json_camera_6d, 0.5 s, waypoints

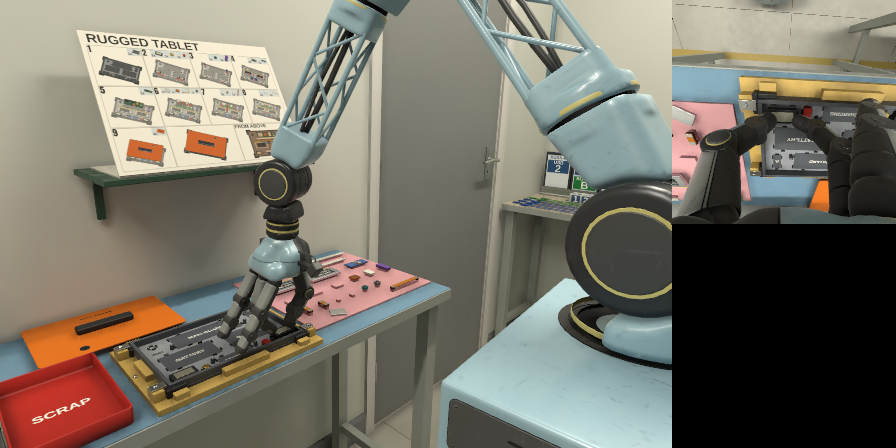R -107 187 885, -5 95 29, -74 16 -66, 20, tips 0 -22 176, 30 104 173, 0 21 178, -30 105 172. Base. Camera 461, 0 -97 -25
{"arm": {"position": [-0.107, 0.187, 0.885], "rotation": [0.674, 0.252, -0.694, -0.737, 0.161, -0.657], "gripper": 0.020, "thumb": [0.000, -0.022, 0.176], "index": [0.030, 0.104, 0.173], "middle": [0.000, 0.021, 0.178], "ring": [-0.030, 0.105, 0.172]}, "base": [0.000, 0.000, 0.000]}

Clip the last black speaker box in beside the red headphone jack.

{"arm": {"position": [-0.107, 0.207, 0.890], "rotation": [0.674, 0.254, -0.694, -0.737, 0.161, -0.657], "gripper": 0.005, "thumb": [0.000, -0.015, 0.173], "index": [0.030, 0.106, 0.172], "middle": [0.000, 0.012, 0.175], "ring": [-0.030, 0.106, 0.172]}, "base": [0.000, 0.000, 0.000]}
